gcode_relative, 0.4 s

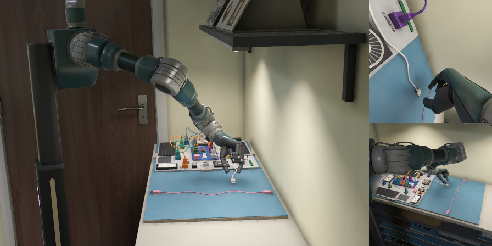R 502 -412 58, -28 -58 -76, 90 -44 1, 13, tips 15 27 124, 15 67 126, 6 43 73, -9 39 64, -22 39 59. Camera -222 -1780 593, 36 91 -23, 93 -37 -3

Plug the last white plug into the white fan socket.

G91 G1 X-0.8 Y1.7 Z-13.1 A0.5 B0.3 C0.0 S13.3
M100 (ring) -1.0 1.0 0.7
